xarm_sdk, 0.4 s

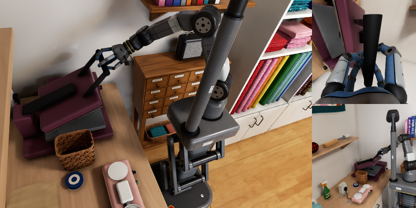R 297 436 357, 1 84 -54, 71 37 60, 32, tips 0 -10 123, 35 0 123, 0 35 124, -10 0 123. Camera -476 576 925, 61 -35 -71, -39 -91 12
arm.set_servo_cartesian([297.2, 436.1, 357.3, 132.1, -36.4, 150.8])
arm.set_gripper_position(218)
arm.move_thumb(0.0, -10.2, 123.2)
arm.move_index(35.0, 0.0, 123.3)
arm.move_middle(0.0, 35.5, 123.9)
arm.move_ring(-9.5, 0.0, 123.1)

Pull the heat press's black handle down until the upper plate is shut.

arm.set_servo_cartesian([296.6, 401.5, 277.7, 142.4, -31.4, 145.1])
arm.set_gripper_position(105)
arm.move_thumb(0.0, -4.9, 122.6)
arm.move_index(34.0, 0.0, 123.3)
arm.move_middle(0.0, 33.1, 123.5)
arm.move_ring(-4.5, 0.0, 123.1)
